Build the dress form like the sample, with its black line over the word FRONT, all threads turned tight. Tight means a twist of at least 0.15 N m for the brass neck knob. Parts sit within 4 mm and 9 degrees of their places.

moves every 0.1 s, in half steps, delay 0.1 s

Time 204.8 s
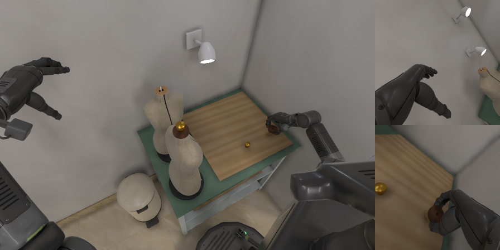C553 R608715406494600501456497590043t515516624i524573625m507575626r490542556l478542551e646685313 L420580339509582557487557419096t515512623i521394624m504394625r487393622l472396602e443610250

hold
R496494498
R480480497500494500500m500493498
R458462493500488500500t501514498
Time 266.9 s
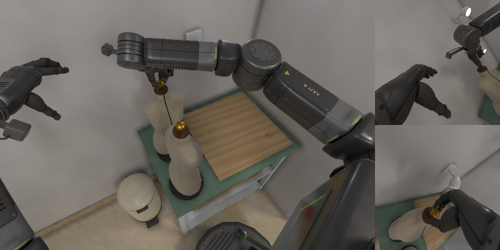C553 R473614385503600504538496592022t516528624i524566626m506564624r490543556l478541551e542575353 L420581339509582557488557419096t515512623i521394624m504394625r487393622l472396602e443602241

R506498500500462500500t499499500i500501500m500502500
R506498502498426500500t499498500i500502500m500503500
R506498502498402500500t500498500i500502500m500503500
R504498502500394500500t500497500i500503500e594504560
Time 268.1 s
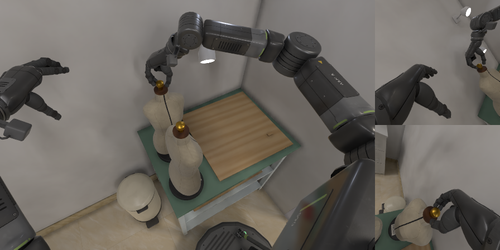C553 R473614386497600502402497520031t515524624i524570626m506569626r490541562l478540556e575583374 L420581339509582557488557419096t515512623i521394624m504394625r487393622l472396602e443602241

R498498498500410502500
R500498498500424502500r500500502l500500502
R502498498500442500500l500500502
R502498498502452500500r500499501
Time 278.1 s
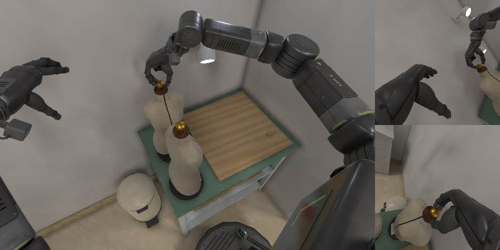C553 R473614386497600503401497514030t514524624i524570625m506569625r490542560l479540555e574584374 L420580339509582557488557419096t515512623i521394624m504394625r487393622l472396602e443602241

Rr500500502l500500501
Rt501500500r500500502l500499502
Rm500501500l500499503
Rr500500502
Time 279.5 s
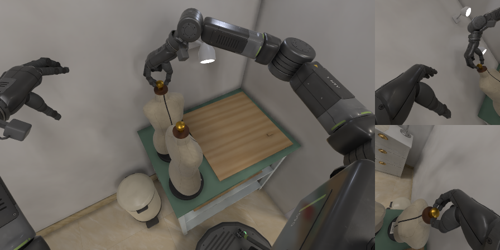C553 R473614386496600502400496501025t515527624i524567626m506567625r490540566l478539559e573586374 L420581339509582557488557419096t515512623i521394624m504394625r487393622l472396602e443602241

R502498498500518500500t501507498i499497499m500499499r500500498l501500499
R504498498500546500500t501509498i499497499m500498499r500500497l501500497e510478501
R504498498500576500500i500495499m500496499
R502496496500594500500r500500497e483472491
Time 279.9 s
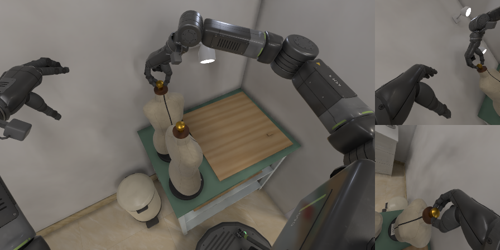C553 R473614386497600502403496525022t514529624i524567625m506566624r490540564l479539558e574584374 L420581339509582557488557419096t515512623i521394624m504394625r487393622l472396602e443602241

R500498496500604500500t502508498i499493498m500497499r500500497l501500498
R500498496500606500500t503509498i498492498m500497499l501500498
R500496498502606500500t504510498r500500497l500500498
R500496498502606500500t505512497i498492498m500496499r500500497l500500498
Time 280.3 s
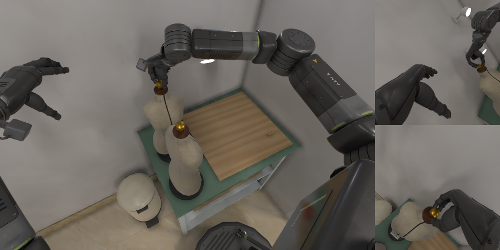C553 R473614386499600504444496583020t513529624i524566625m506564624r490540561l480539555e568578371 L420581339509582557488557419096t515512623i521394624m504394625r487393622l472396602e443602241

R500496498500608500500t506513497l500500498e401486442
R500496498500606500500t506512497m500498500r500501497l500501498
R500496498500602500500t507510498i499495499m500499500
R502498498500570500500t507508498i499496499m500501500l500501499
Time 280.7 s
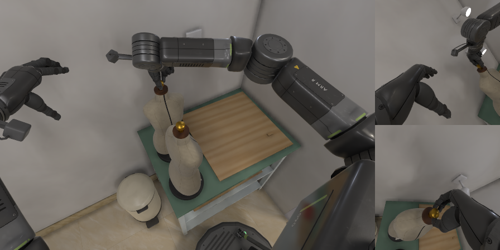C553 R473614385502600504516496599020t511529624i524565625m506563624r491540558l479540553e550576360 L420581339509582557488557419096t515512623i521394624m504394625r487393622l472396602e443602241

R502498498500532500500t507507499i500497499m500501500r499501499l500501499
Rt505505499r499502500l500501500
Rr499501501l500500501
Rt504505499i499497499
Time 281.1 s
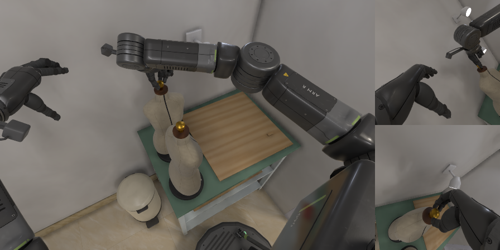C553 R473614385503600504537495593022t513528624i524565625m506565625r490542557l478541552e541576353 L420581339509582557488558419096t515512623i521394624m504394625r487393622l472396602e443602241

R504498498498498500500t501502500i499499500r500499500
R502498500500494500500t499500500i500501500m500501500l500500499
R502498500500492500500t499499500i500501500m500502500
R504498498500490500500t500499500i500502500m500503500r500500499
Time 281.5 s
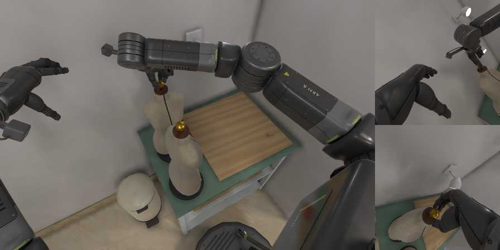C553 R473614385503600504535495594024t513527624i524566625m506565624r490541557l478541552e541576353 L420581339509582557488558419096t515512623i521394624m504394625r487393622l472396602e443602241

R504500500498464500500t501498500i500503500m500503500e534492528
R504500500498428500500t500497500i500503500m500503500
R508498503500404500500t501497500r500500502l501500501
R508496501500398500500r500499504l501498503
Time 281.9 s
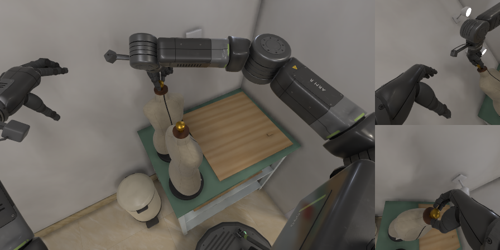C553 R472614385502600504500496600030t513524624i524569625m506569625r490541557l478541552e549575360 L419581339509582557488558419096t515512623i521394624m504394625r487393622l472396602e443602241

R506498500500398500500m500501501l501499505
R502498500498400502500t501500500r500499506e578516539
R500498500498400502500l500500502
R500496500500398502500r500500504l500500502
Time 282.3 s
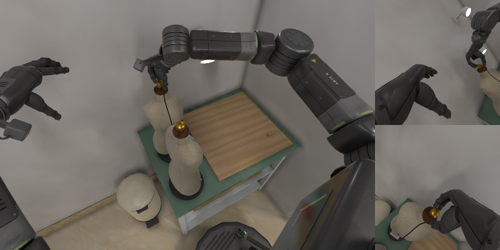C553 R473614386499600504433496575032t514523624i524570625m506570625r490540562l479540556e567578370 L420581339509582557488558419096t515512623i521394624m504394625r487393622l472396602e443602241

R502498500500400502500
R502498502500406502500r500500502l500500502
R500498500500430502500r500500501
R500498498500466502500
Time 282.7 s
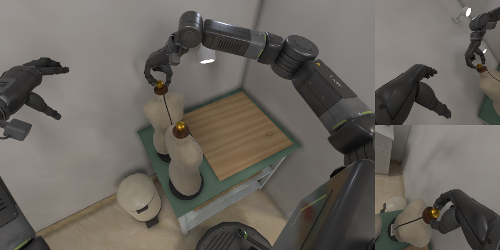C553 R473614386496600503401496515032t514523624i524570625m506570625r490540566l478539558e574584374 L420580339509582557488557419096t515512623i521394624m504394625r487393622l472396602e443602241

R502498496500490500500l501500501
hold
hold
Rt501501500i500499500m500499500
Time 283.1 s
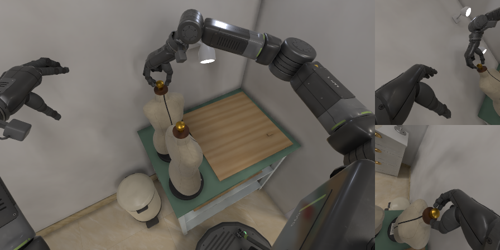C553 R473614386496600502400496506032t514523624i524570625m506570625r490540566l479539559e574586374 L420581339509582557488557419096t515512623i521394624m504394625r487393622l472396602e443602241

Rt501505500i500495500m500495500
Rm500495500
R500498498t500505500i500495500m500495500
Rt500505500i499500500m500495500
R502498498t500508498i499496499m500496499
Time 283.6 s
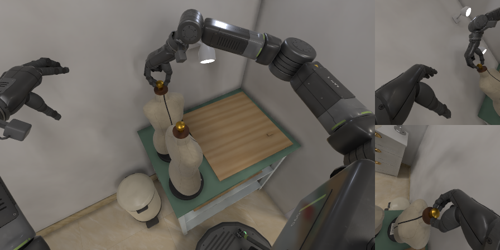C553 R473614386496600502400496507024t515527625i524566626m506565626r490540566l479539559e574586374 L420581339509582557488557419096t515512623i521394624m504394625r487393622l472396602e443602241

Rt502520493i498490497m499492496r500500498l500500498
Rt503527489i498485495m499488494r500500497
Rt502521493i499489497m500491496l501500497
Rt502521493i498487496m500491496r500500497
Rt502523492m500490496r500500497l501500498
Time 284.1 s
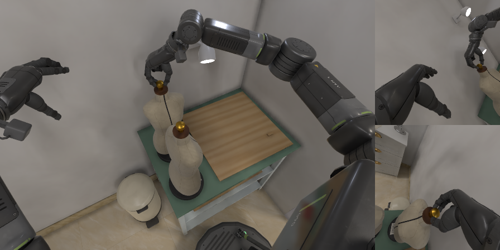C553 R473614386496600502400496507020t515529624i524565625m506563625r490540563l479540557e574586374 L420581339509582557488557419096t515512623i521394624m504394625r487393622l472396602e443602241

Rt502522492l500500498
Rt502522493m500491497r500500497l500500498
hold
Rt502521493r500501497l500501498
Ri499488497l500501498
Rt501520494m500492497r500501498l500501498
Rt501519494i499489497r500501498l500501498
R502498498500518500500
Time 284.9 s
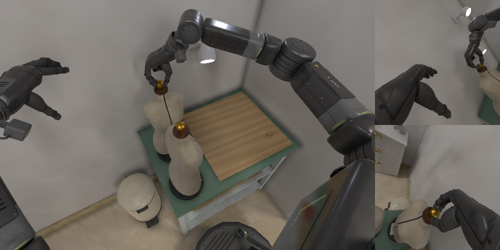C553 R473614386496600502400496507020t515529624i524565626m506563625r490540558l479541552e574586374 L420581339509582557488557419096t515512623i521394624m504394625r487393622l472396602e443602241

R502498498500544500500t501520493r499501499l500501499e502482500
R502498498500544500500t502521493m499491496r499502499
R502498498500524500500
Rt506521494
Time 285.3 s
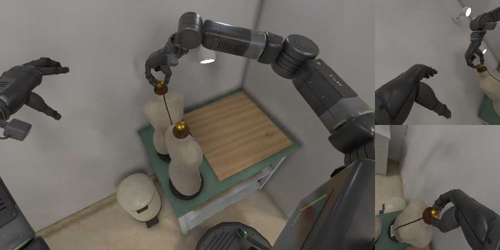C553 R473614386496600503404496528019t512529624i525564625m507564625r490542556l478542551e575583374 L420580339509582557488558419096t515512623i521394624m504394625r487393622l472396602e443602241

Rt508522493i497489497m499489496
hold
R502498500500514500500
R502498500500534500500t508522493m500490496
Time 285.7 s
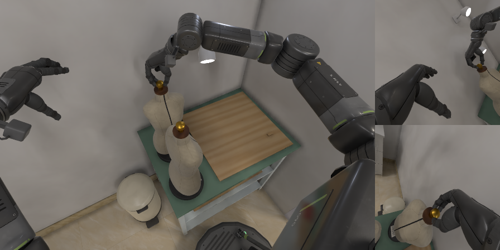C553 R473614386497600503405496531019t512529624i524564625m506563625r490543556l478542551e575583374 L420581339509582557488557419096t515512623i521394624m504394625r487393622l472396602e443602241

R502498500500536500500
hold
Rt508521493i498490496m500492496
hold
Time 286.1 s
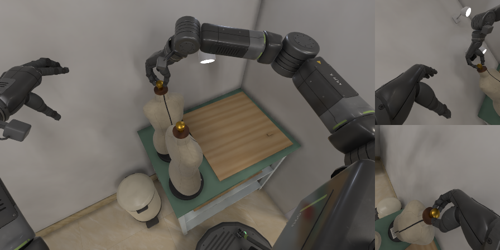C553 R473614386497600503412496548019t513529624i524564626m506563625r490543556l478542551e574582374 L420581339509582557488558419096t515512623i521394624m504394625r487393622l472396602e443602241

Rt508520494
R502498498502514500500t508522493i497489497
R502496498502534500500t508524492i497488497m500490496e486484493
R502496498500536500500t509525491i497487496
R502498500500520500500
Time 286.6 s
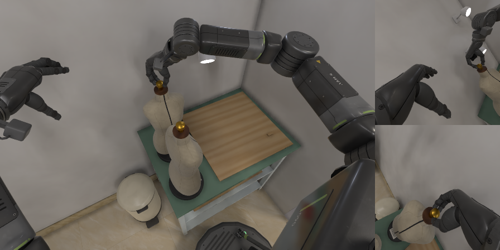C553 R473614386498600504418496557019t513529624i524564625m506563625r490543556l478542551e573580373 L420581339509582557488557419096t515512623i521394624m504394625r487393622l472396602e443602241

Rt509524492
hold
Rt509523492i498488496m499491496
R502498498500514500500
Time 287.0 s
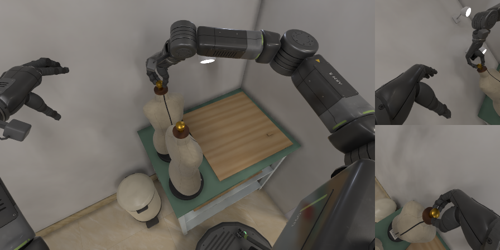C553 R473614386498600504423496564019t513529624i524564625m506563625r490543556l478542551e572579373 L420581339509582557488558419096t515512623i521394624m504394625r487393622l472396602e443602241

R502498498500536500500t509522493
R502498498500536500500
R502496498500520500500t510521493m500493497
hold
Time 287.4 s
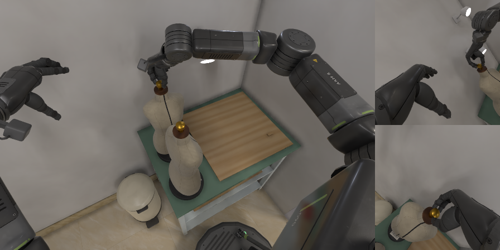C553 R473614386499600504436496577019t513529624i525564625m505562625r490543556l478542551e569578371 L420581339509582557488557419096t515512623i521394624m504394625r487393622l472396602e443602241

hold
R502498498500522500500
R502498498500540500500e469488484
R502498498502532500500
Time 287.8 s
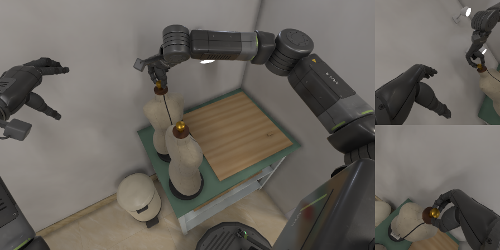C553 R473614386499600504444496583019t514529624i525564625m505562624r490543556l478542551e567578371 L420581339509582557488557419096t515512623i521394624m504394625r487393622l472396602e443602241

R502498498502514500500
Rt511522493i496488496
hold
R502498500500504500500
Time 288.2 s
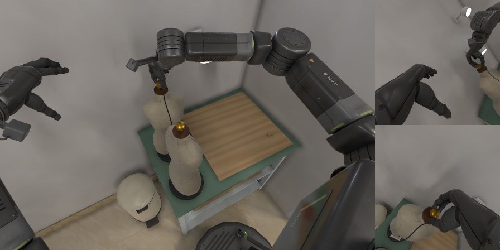C553 R473614386499600505453495588019t513529624i525564625m505562625r490543556l478542551e564577369 L420581339509582557488557419096t515512623i521394624m504394625r487393622l472396602e443602241

R502498500500522500500
R502498498500538500500
R500498498500530500500
R498498498500514500500t512522492i498486495m501495498
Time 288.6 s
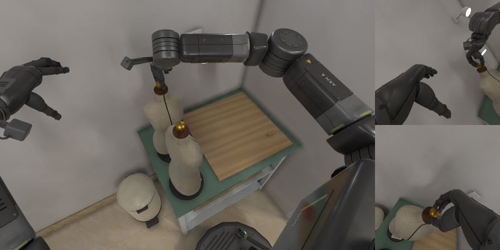C553 R473614386500600505468496595018t513530624i524565626m505561624r490543556l478542551e561576367 L420580339509582557488557419096t515512623i521394624m504394625r487393622l472396602e443602241

hold
hold
Rt510517495i498489497m500496499
Rt503506499i499496499m500499500
Rt500499500i500501500m499500500
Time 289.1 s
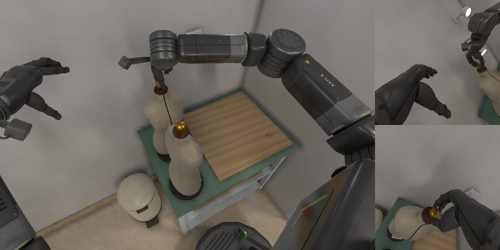C553 R474614386500600504470496595018t513530624i524565625m506561624r490543556l478542551e560576367 L420580339509582557487557419096t515512623i521394624m504394625r487393622l472396602e443602241

Rt500499500i500501500m500501500
Rt501498500i500502500m500502500
Rt501498500i500503500m500503500
Rt502495500i499506500m500506500r500499501l500499501
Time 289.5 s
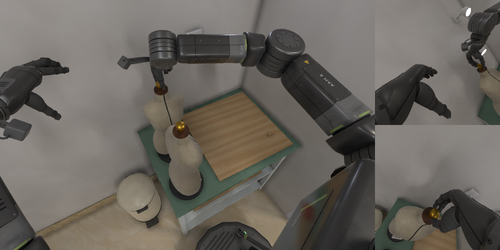C553 R473614386500600504471496596023t511527624i525566625m506563625r490543556l478542551e559576366 L420581339509582557488557419096t515512623i521394624m504394625r487393622l472396602e443602241

Rt503495500i499504500m500508500r500497503
R504496498t502497500r500498506l501498505
Rm500503501l501499503
Rt501501500r500500503l501499506
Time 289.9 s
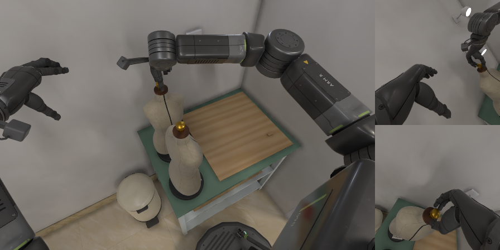C553 R473614385500600505471496596034t514522624i524571626m506571625r490540559l478541553e559576366 L420581339509582557488558419096t515512623i521394624m504394625r487393622l472396602e443602241

Rr500500502
Rr500500502l500499504
Rr500500502l500500502
Rr500500502l500500501
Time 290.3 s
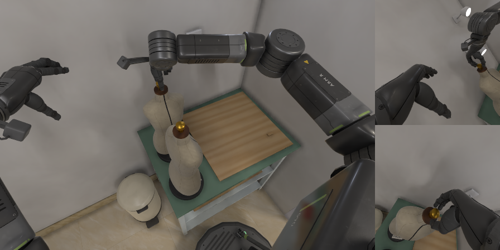C553 R473614386500600505471496596033t515523624i524571625m506571625r490540563l478539559e559576366 L420581339509582557488557419096t515512623i521394624m504394625r487393622l472396602e443602241

Rr500500502
Rr500500502
R502498500500492500500
R502500500500454500500
R504500500500412500500e566514534
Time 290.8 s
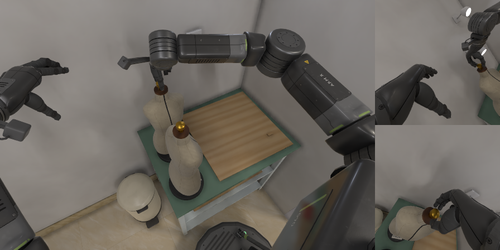C553 R473614386500600505466496594033t515523624i524571625m506571625r490540566l478539559e560576367 L420581339509582557488558419096t515512623i521394624m504394625r487393622l472396602e443602241

R506498500500392500500
R506496500500394502500
R502498500500426502500
R500496500500466502500
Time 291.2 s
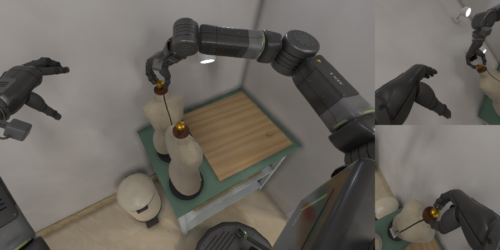C553 R473614386498600504413496549033t515523624i524571625m506571625r490540566l478539559e573580373 L420580339509582557487557419096t515512623i521394624m504394625r487393622l472396602e443602241

hold
hold
hold
hold
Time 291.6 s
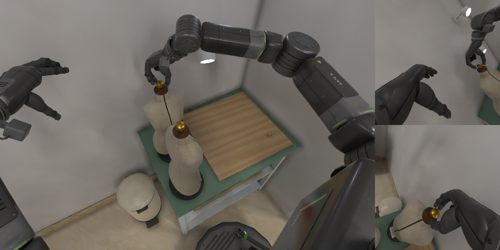C553 R473614386497600504409496542033t515523624i524571625m506571625r490540566l478539559e574582374 L420581339509582557488557419096t515512623i521394624m504394625r487393622l472396602e443602241

Rt500504500i500495500m500495500
R502500498t500510500i500490500m500490500
Rt500506499i500497499m500497499
Rt501517496i499492498m500493497r500500498l501500498
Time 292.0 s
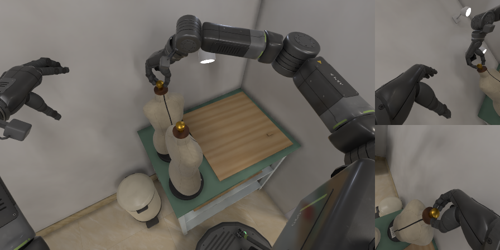C553 R473614386497600504409496542023t515527625i524566626m506565626r490540566l478539559e574582374 L420581339509582557488557419096t515512623i521394624m504394625r487393622l472396602e443602241

Rt503527489i498487495m500490494r500500497
Rt504531487i498484495m500486494l501500497
Rt504531487i498483494m499486494r500500497
Rt504530488r500500497l501500498
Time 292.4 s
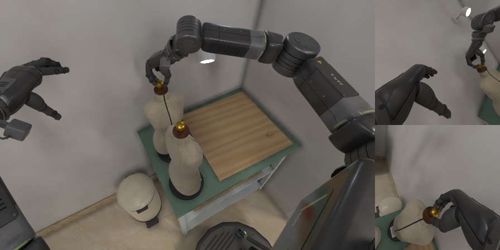C553 R473614386497600503409496542019t515530623i524566625m506564624r490540563l479539557e574582374 L420581339509582557488557419096t515512623i521394624m504394625r487393622l472396602e443602241

Rl500500498
Rm500488495r500500497l500500498
hold
Rt504530487r500501497l500501498
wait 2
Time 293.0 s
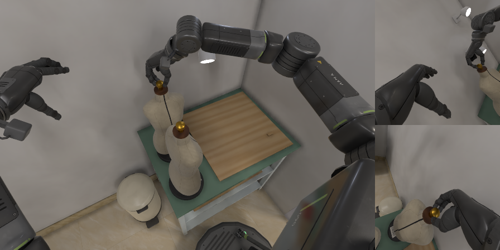C553 R473614386497600503409496542019t515530624i524565625m505563624r490540559l479540553e574582374 L420581339509582557488557419096t515512623i521394624m504394625r487393622l472396602e443602241

R500498498500518500500i497483494r500501498l500501498
R500498498500532500500
R500496498500526500500
Rt507530487r500502499
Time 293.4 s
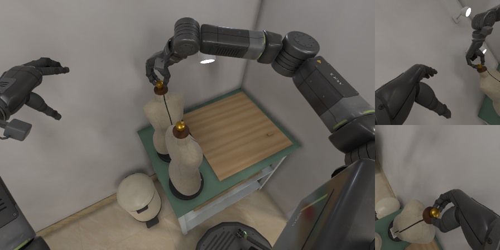C553 R473614386498600504416496554018t512530623i524565625m505563624r490541556l478541551e573581373 L420580339509582557488557419096t515512623i521394624m504394625r487393622l472396602e443602241

hold
hold
R500496500500516500500e492490496
R500496500500530500500
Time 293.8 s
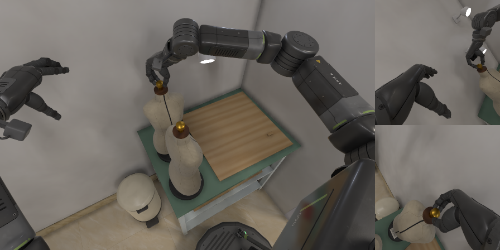C553 R473614386498600503417496556018t512530623i524565625m505563624r490543556l478541551e573581373 L420581339509582557488557419096t515512623i521394624m504394625r487393622l472396602e443602241

R502496500502524500500t510531487r499500500
R502496500
hold
Rt512530488i497485495
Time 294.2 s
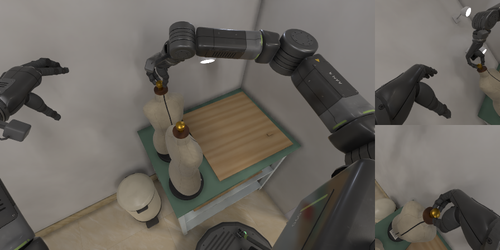C553 R473614385498600504425496566018t510530623i525564625m505563624r490543556l478541551e571579372 L420581339509582557488557419096t515512623i521394624m504394625r487393622l472396602e443602241

R502496500500506502500
R502496500500518500500t513529488m500488495
R502498500500528500500
R502496500500524500500t513528489m500489496
Rt514528489i496486495
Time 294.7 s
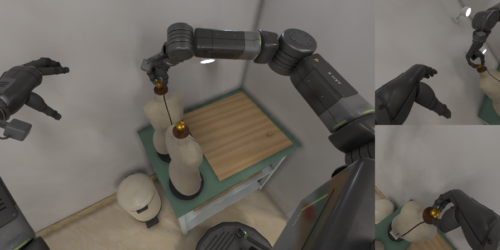C553 R473614386498600504432496573018t511530623i525564625m505562624r490543556l478541551e569578372 L420581339509582557488557419096t515512623i521394624m504394625r487393622l472396602e443602241

Rm500490496
Rt515527489
R502498500500504500500
R502498498500516500500
